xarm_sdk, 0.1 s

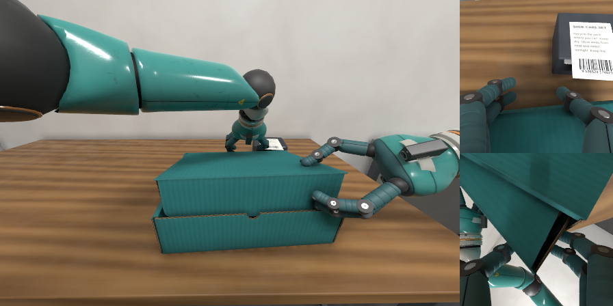R 418 -146 928, 24 88 -42, -81 -5 -58, 51, tips 0 -36 145, 12 37 147, -12 27 146. L 663 -50 881, 61 0 -79, -7 -100 -6, 59, tips 0 39 145, 12 -38 147, -12 -37 147. Base. Head 0 24. Camera 200 0 1074, 91 0 -40, 0 -100 0
right.set_servo_cartesian([417.6, -146.4, 928.2, -125.8, 44.5, -42.2])
right.set_gripper_position(345)
right.move_thumb(0.0, -36.0, 145.4)
right.move_index(11.5, 37.2, 146.6)
right.move_middle(-11.5, 27.4, 146.1)
left.set_servo_cartesian([662.6, -50.3, 880.5, -176.0, -37.6, -6.5])
left.set_gripper_position(398)
left.move_thumb(0.0, 38.7, 145.5)
left.move_index(11.5, -37.5, 146.9)
left.move_middle(-11.5, -37.3, 146.7)
base.move(0.0, 0.0, 0.0)
head.move(0.0, 23.9)

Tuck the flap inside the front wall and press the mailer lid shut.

right.set_servo_cartesian([418.6, -146.4, 927.2, -125.8, 44.6, -42.3])
right.set_gripper_position(242)
right.move_thumb(0.0, -33.0, 145.4)
right.move_index(11.5, 31.3, 145.9)
right.move_middle(-11.5, 26.6, 146.1)
left.set_servo_cartesian([661.7, -50.2, 878.0, -175.4, -37.5, -7.0])
left.set_gripper_position(403)
left.move_thumb(0.0, 39.1, 145.7)
left.move_index(11.5, -37.8, 147.0)
left.move_middle(-11.5, -37.6, 146.7)
